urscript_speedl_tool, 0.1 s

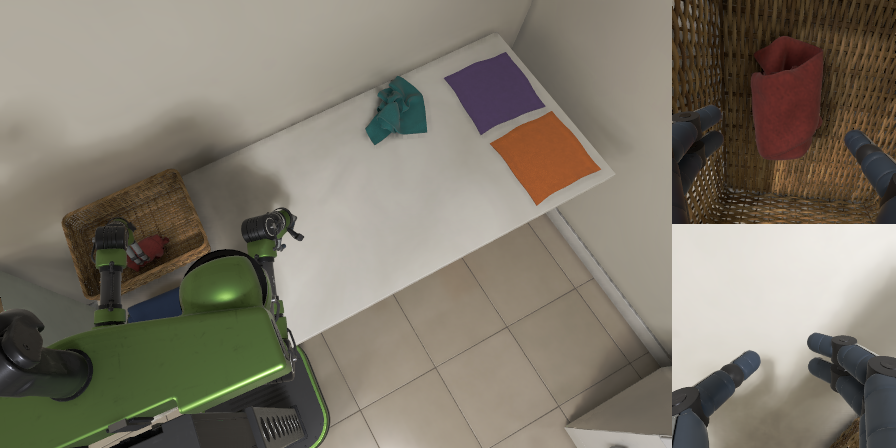R -207 1418 508, 0 100 0, -53 0 -85, 39, tips 0 -28 145, 12 27 147, -12 27 147. L -691 1448 497, 0 100 0, -48 0 88, 102, tips 0 60 145, 12 -59 147, -12 -58 147. Base. Camera 1560, -3 93 36, 100 3 0

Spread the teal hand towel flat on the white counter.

speedl(in_tool([0.000, 0.000, 0.000, 0.00, 0.00, 0.00]), a=5) # right
rq_move(176) # right
set_thumb([0.000, 0.000, 0.000]) # right
set_index([0.000, 0.000, 0.000]) # right
set_middle([0.000, 0.000, 0.000]) # right
speedl(in_tool([-0.008, -0.032, -0.121, 0.03, 0.01, -0.15]), a=5) # left
rq_move(49) # left
set_thumb([0.000, 0.000, 0.000]) # left
set_index([0.000, 0.000, 0.000]) # left
set_middle([0.000, 0.000, 0.000]) # left
set_base([0.000, 0.000, 0.00])
